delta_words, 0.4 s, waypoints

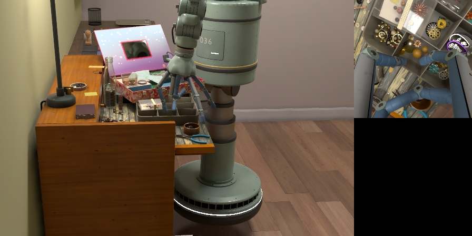R 4 589 1503, -14 99 -3, 95 13 -28, 182, tips 0 -30 191, 28 -9 191, 84 116 167, -84 115 167, 37 12 116. Camera 641, 1 38 93, 100 -2 0

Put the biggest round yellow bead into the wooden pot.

R left 3 down 5 away 9 tipaway 7 tipright 3t500500500i500500500m500500501r500500500l500500501
